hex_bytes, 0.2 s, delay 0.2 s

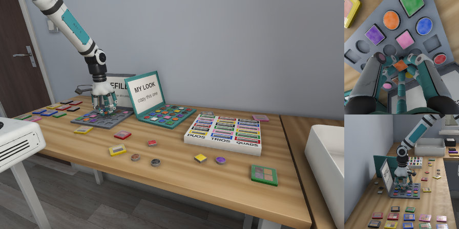R -336 307 814, 0 100 0, 38 0 93, 30, tips 0 -24 147, 20 -7 147, 13 18 147, -13 18 146, -22 -7 147. Base. Camera 333, -2 38 92, 100 4 0

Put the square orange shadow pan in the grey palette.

8017FF7C8800800800C4B8007D77FF82D7F08058158288017EE8288017C97F0803800800800
